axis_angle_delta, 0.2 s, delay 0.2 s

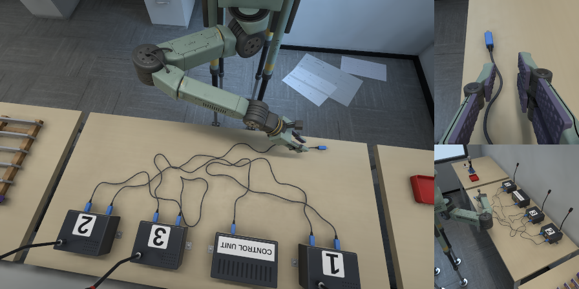R 558 253 820, 7 79 -61, 100 -9 0, 26. Base. Camera 867 -8 1495, -37 -7 -93, -13 99 -2

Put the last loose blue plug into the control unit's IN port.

position: -1.1 1.6 -0.4; rotation: 0.07 -0.03 1.00 6.5
base: 0.0 0.0 0.0
